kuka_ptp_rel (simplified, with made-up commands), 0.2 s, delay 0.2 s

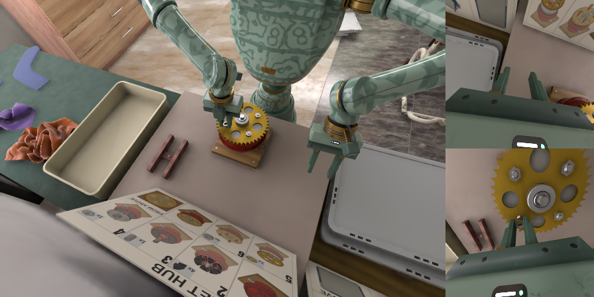R joints 112 11 -118 89 -94 78 -139, 472 -33 156, 1 0 -100, -13 99 0, 16. L joints 106 55 -107 109 -133 80 42, 535 279 186, 43 4 -90, 8 -100 0, 40. Torso joints 385. Base. Camera 842 193 755, -41 -28 -87, -43 90 -9

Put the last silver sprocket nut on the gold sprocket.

R: PTP_REL {A1 -0.36, A2 -0.15, A3 -0.13, A4 -0.40, A5 0.00, A6 -0.08, A7 -0.20}
R: GRIP(0.0)
L: PTP_REL {A1 -0.03, A2 -0.06, A3 0.01, A4 -0.14, A5 0.06, A6 -0.04, A7 -0.06}
